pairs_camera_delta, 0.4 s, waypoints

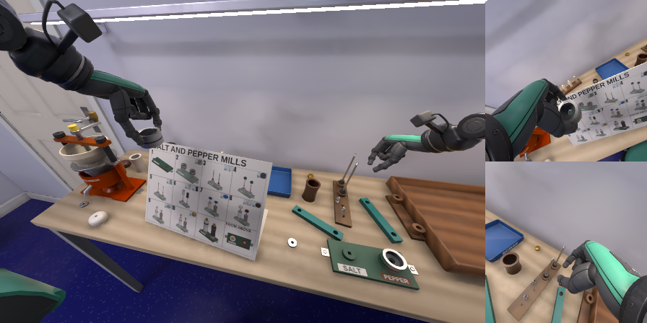R 415 10 510, -27 75 61, 11 -60 79, 9, tips 15 30 124, 15 63 125, 7 43 74, -10 40 66, -22 39 60. L -210 -67 365, 19 80 57, -22 60 -77, 30, tips 15 -13 124, 15 -73 125, 6 -45 63, -10 -43 56, -22 -42 51. Base. Camera 505, -2 -79 -61

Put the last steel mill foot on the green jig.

R: position x=+0 y=+0 z=+0 grip=-1 thumb thumb_x=+0 thumb_y=+0 thumb_z=+0 index index_x=+0 index_y=+0 index_z=+0 middle middle_x=+0 middle_y=-1 middle_z=+0 ring ring_x=+0 ring_y=+0 ring_z=+0 little little_x=+0 little_y=+0 little_z=+0 | L: position x=+73 y=+20 z=-17 rotation rx=+0.1 ry=+15.3 rz=+11.3 grip=-15 thumb thumb_x=+1 thumb_y=-16 thumb_z=-2 index index_x=+2 index_y=+17 index_z=-4 middle middle_x=+0 middle_y=+0 middle_z=+0 ring ring_x=+0 ring_y=+0 ring_z=+0 little little_x=+0 little_y=+0 little_z=+0 | base forward=+0 left=+0 turn_left=+0.0
